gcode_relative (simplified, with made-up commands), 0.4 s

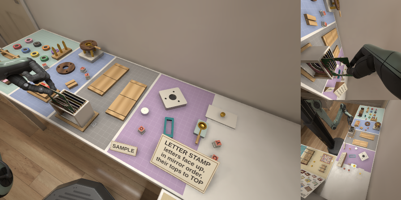R 439 -1 206, -10 -77 -63, 94 -28 20, 0, tips 20 49 148, 22 65 150, 8 54 76, -13 52 67. Base. Camera 155 -409 619, 61 9 -78, 20 -98 5

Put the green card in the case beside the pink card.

G91 G1 X0.2 Y-0.7 Z-5.7 A0.4 B0.6 C0.0 S0.0
